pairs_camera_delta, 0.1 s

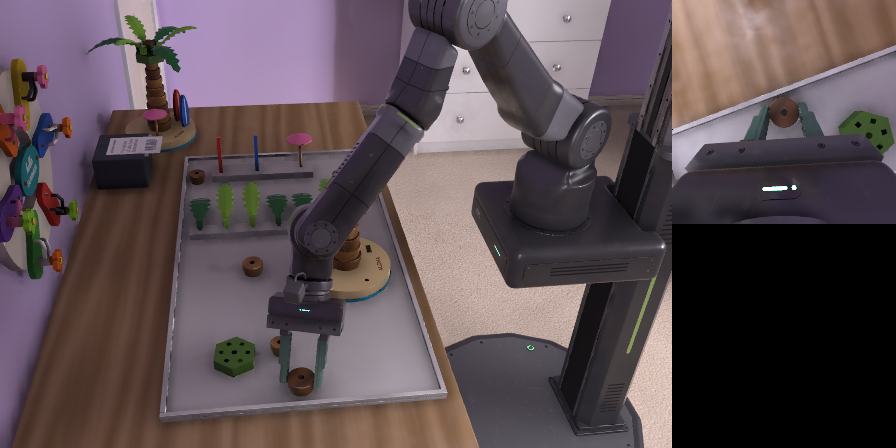R -52 230 1075, -9 99 9, -99 -10 12, 41. Base. Camera 838, 2 -82 -57

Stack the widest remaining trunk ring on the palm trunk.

position x=+5 y=-36 z=-4 rotation rx=-0.2 ry=+0.2 rz=+0.6 grip=-10 | base forward=+0 left=+0 turn_left=+0.0
